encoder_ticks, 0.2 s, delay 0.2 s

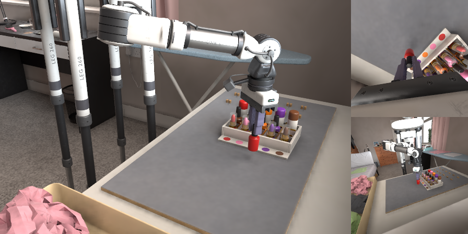R joints 43 99 -99 102 97 -80 -11, 743 63 114, 0 0 -100, -93 37 0, 16. Torso joints 629. Base. Camera 1224 -638 540, -69 59 -43, 65 76 0
2540,3171,925,3211,3151,1143,1927,16,629,0,0,2048

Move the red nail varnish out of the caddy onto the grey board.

2539,3160,916,3211,3138,1151,1930,10,629,0,0,2048
